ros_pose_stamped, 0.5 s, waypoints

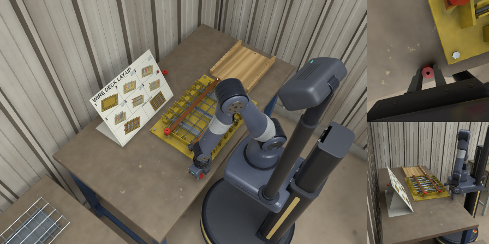R 248 223 857, 1 0 -100, -8 -100 0, 29. Base. Camera -95 801 2220, 35 -46 -81, -80 -61 0
pose: {position: {x: 0.2477, y: 0.2226, z: 0.8572}, orientation: {x: 0.999, y: -0.038, z: 0.003, w: 0.000}}
gripper: {position: 0.0286}
base: {forward: 0.0000, left: 0.0000, turn_left: 0.000}

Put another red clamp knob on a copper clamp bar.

pose: {position: {x: 0.2545, y: 0.1911, z: 0.9312}, orientation: {x: 0.998, y: 0.056, z: 0.000, w: 0.002}}
gripper: {position: 0.0002}
base: {forward: 0.0000, left: -0.0001, turn_left: 0.000}
